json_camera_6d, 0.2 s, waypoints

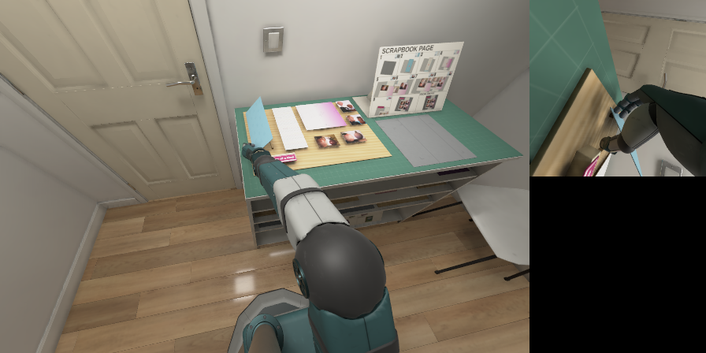R -24 -111 751, 38 -29 88, -90 -33 28, 52, tips 15 13 125, 21 81 126, 4 80 125. Base. Head 77 55. Camera 576, 0 -57 -82
{"arm": {"position": [-0.024, -0.111, 0.751], "rotation": [-0.209, 0.897, 0.389, -0.901, -0.331, 0.280], "gripper": 0.052, "thumb": [0.015, 0.013, 0.125], "index": [0.021, 0.081, 0.126], "middle": [0.004, 0.080, 0.125]}, "base": [0.000, 0.000, 0.000], "head": [1.349, 0.959]}

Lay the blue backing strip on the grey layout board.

{"arm": {"position": [-0.024, -0.117, 0.760], "rotation": [-0.294, 0.857, 0.423, -0.884, -0.412, 0.220], "gripper": 0.052, "thumb": [0.015, 0.013, 0.125], "index": [0.021, 0.080, 0.126], "middle": [0.004, 0.080, 0.125]}, "base": [0.000, 0.000, 0.000], "head": [1.348, 0.959]}
